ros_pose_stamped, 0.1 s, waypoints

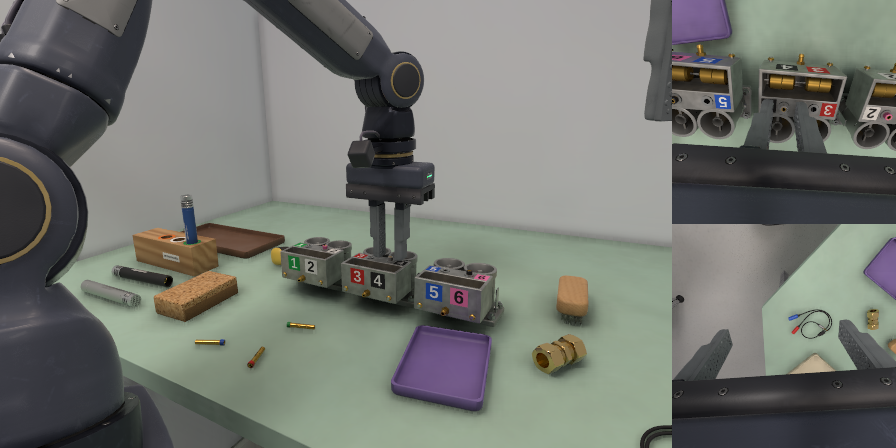R 439 -44 288, 0 0 -100, 0 100 0, 110. L 441 392 86, 0 0 -100, -65 76 0, 22. Camera 212 -166 294, 25 93 -27, 96 -27 -4
right_pose: {position: {x: 0.4392, y: -0.0445, z: 0.2876}, orientation: {x: 0.000, y: -1.000, z: 0.001, w: 0.001}}
right_gripper: {position: 0.1100}
left_pose: {position: {x: 0.4408, y: 0.3919, z: 0.0863}, orientation: {x: -0.347, y: 0.938, z: 0.000, w: 0.000}}
left_gripper: {position: 0.0218}

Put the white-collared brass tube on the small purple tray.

right_pose: {position: {x: 0.4384, y: -0.0448, z: 0.2873}, orientation: {x: 0.000, y: -1.000, z: 0.000, w: 0.001}}
left_pose: {position: {x: 0.4406, y: 0.3925, z: 0.0832}, orientation: {x: -0.345, y: 0.938, z: -0.001, w: -0.002}}
left_gripper: {position: 0.0000}
